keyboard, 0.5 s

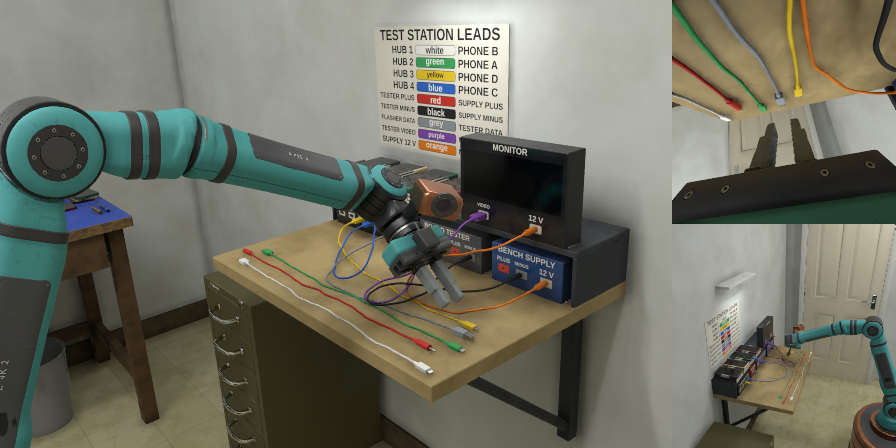R 153 471 956, 46 65 -61, 80 0 60, 20. Camera 535, -2 33 94, 100 7 0

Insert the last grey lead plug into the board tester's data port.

> d8 f38 s11 q1
